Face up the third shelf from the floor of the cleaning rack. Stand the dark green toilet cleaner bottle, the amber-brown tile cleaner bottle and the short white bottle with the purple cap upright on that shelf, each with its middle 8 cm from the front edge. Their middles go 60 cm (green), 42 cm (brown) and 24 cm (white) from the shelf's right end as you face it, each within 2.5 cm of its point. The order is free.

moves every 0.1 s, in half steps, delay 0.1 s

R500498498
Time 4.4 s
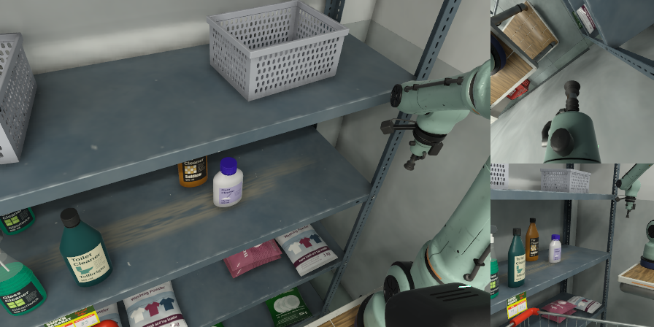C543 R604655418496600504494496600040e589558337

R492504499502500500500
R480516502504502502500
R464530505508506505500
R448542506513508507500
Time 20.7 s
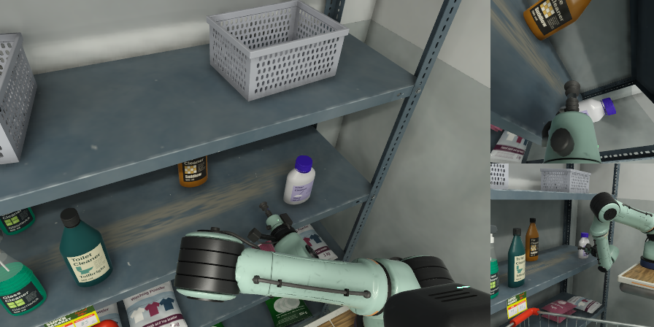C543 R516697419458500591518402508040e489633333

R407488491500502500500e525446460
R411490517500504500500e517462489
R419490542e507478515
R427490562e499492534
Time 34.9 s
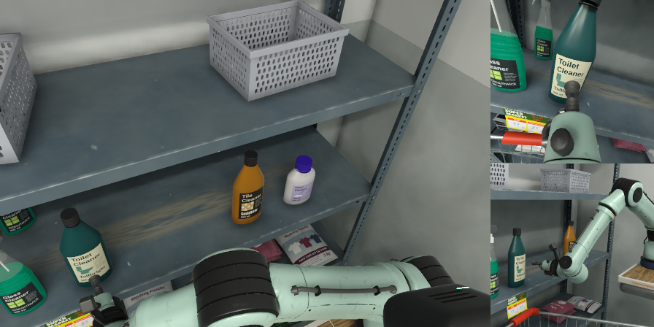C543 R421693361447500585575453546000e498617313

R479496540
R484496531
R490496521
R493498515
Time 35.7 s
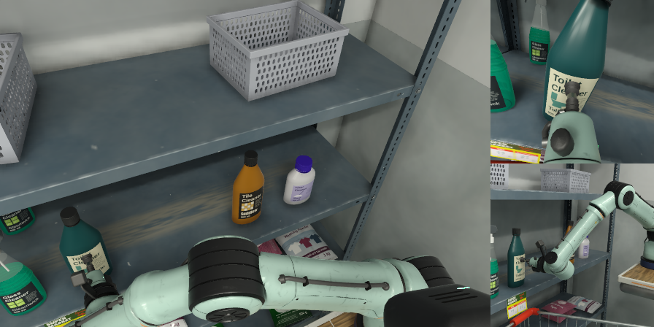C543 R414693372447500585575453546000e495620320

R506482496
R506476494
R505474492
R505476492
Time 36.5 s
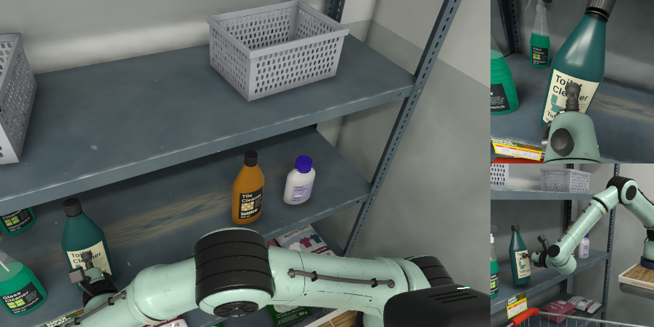C543 R415687371447500585575453546000e498615319

R502492498
hold
R502494500502498500500
hold
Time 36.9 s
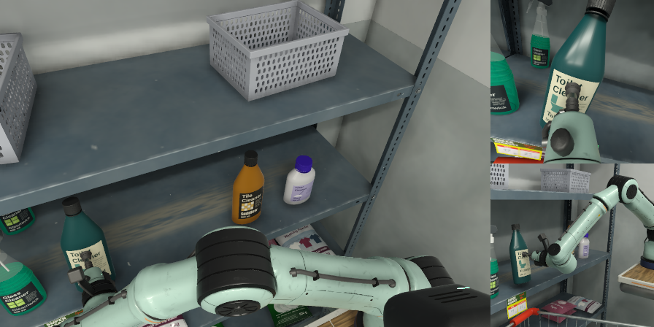C543 R415686370447500585575453546000e498614319

R504496500502500502500
hold
hold
hold
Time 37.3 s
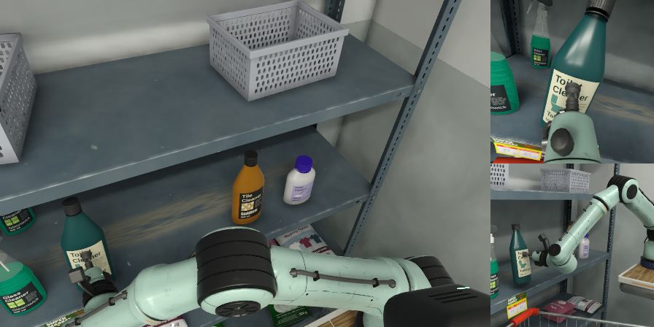C543 R415686370447500585575453546000e499614319

hold
R513496509
R523496518
R538496529
R551496538
R562496547502498500500e513476507
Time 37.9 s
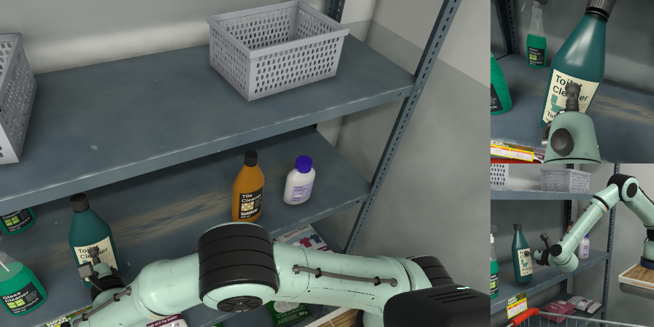C543 R420686374447500585575452547000e500612320

R570496553e513476507
R575496556e513476513
R575498558e509480517
R575496558e510482519
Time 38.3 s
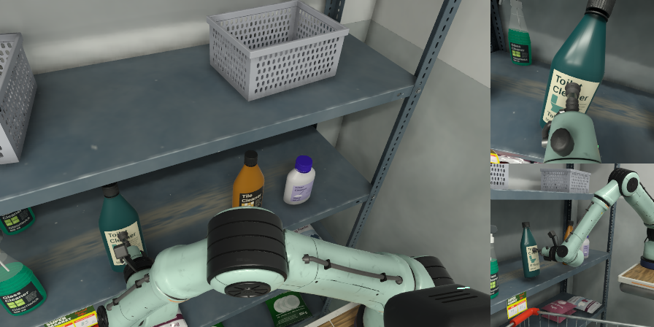C543 R434686386446500584574452547000e502606323

R575496556e508484521
R575498556502498500500e506488524
R573498557e504492524
R566498549e502496522
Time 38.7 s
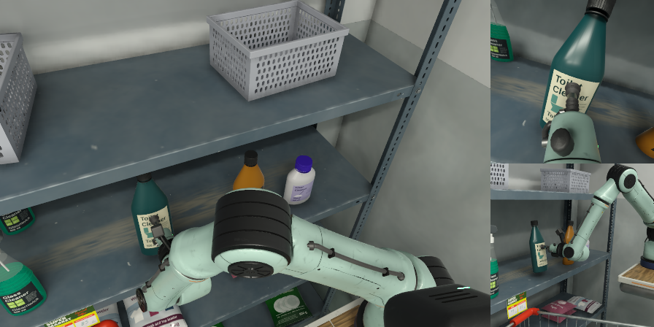C543 R451686399446500584574452548000e504603328

R557500542e500498522
R549502534e497502518
R538504523e495504514
R527504514e495506508
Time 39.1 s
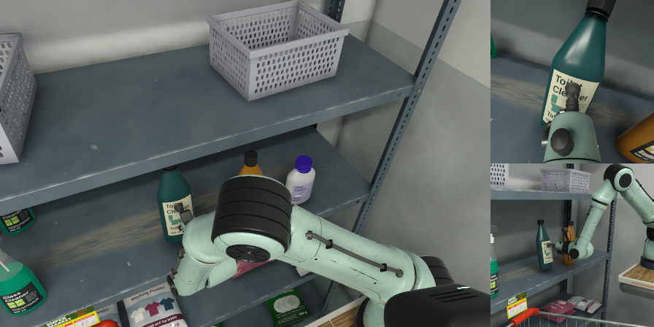C543 R463687409445500584573452548000e504602333

R519504507e494508504
R512506499e494508500
R508508495e494508498
R506508494e494508498
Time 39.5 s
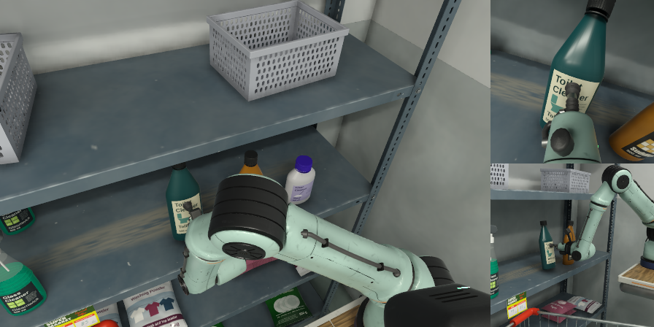C543 R467689411445500584574452548000e503604334

R506508494500498502500e494508496
R505506490
R505510486
R507512481
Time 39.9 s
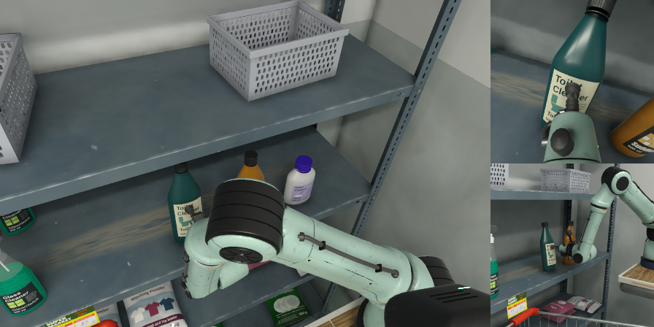C543 R468690409445499583574452548000e502605333

R506514479
R507514481500500500500
R505512484
R503510490
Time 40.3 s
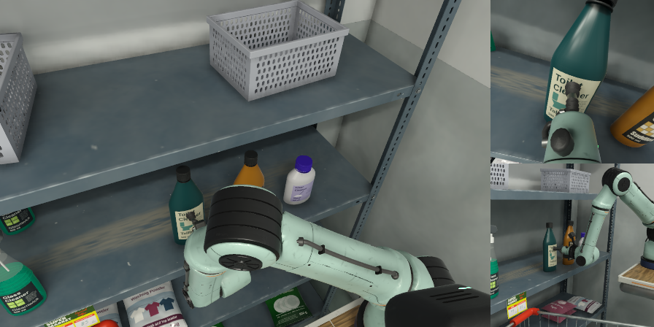C543 R470692405445499584574452548000e501606331

hold
hold
hold
R494496506
R491490511
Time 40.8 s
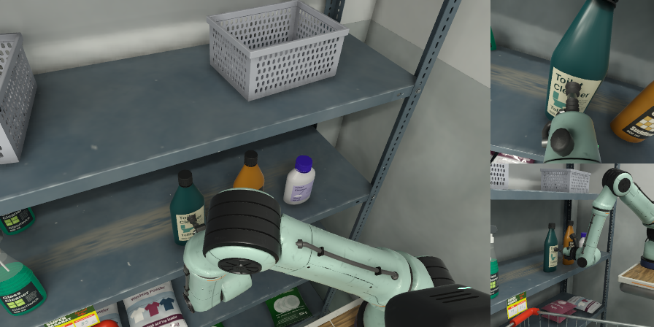C543 R471693404445499584574452547000e501607331

R491482515
R493476515
R493478513
R495482510
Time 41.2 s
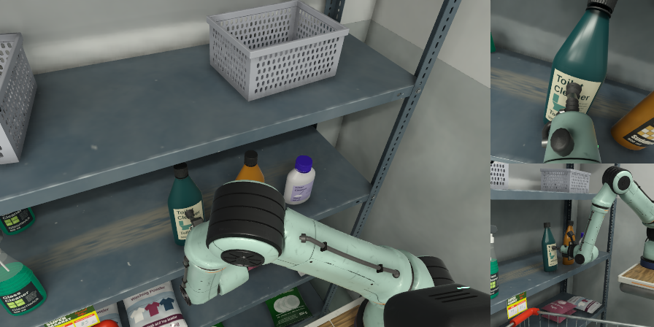C543 R468690407445500584574452548000e503604333

R497486508
R498488504
R498490502
R500492502
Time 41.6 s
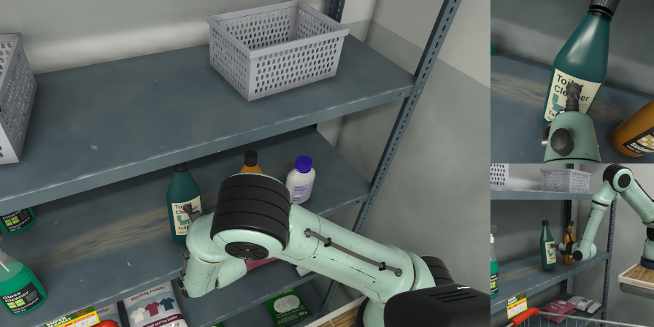C543 R467688409445500584574452548000e504602334

hold
hold
hold
R500496502500496500500e500502496
R500494504500492500500
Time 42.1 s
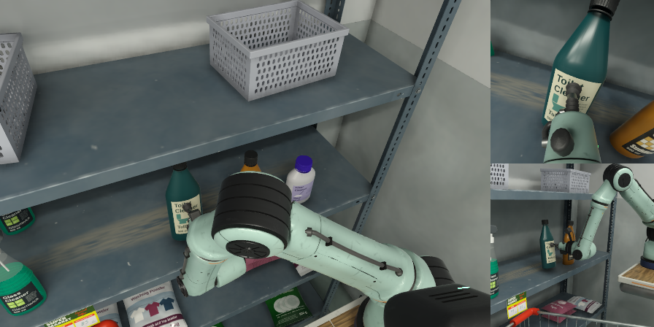C543 R467687409445500584574452548000e504602334

R500496504502492500500
R500500504502494500500
R502506502
R506508500
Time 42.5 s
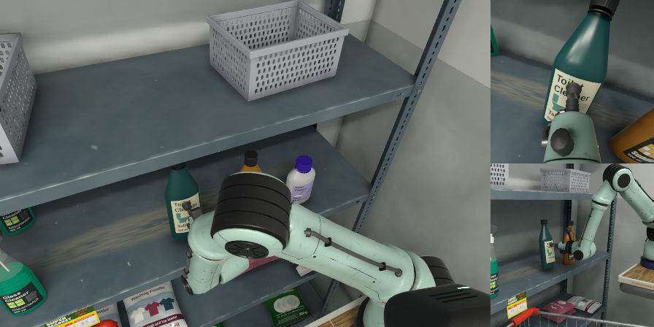C543 R466687410441500581571452552000e504602334

R506506498
R504504496
R504506496
R506508494
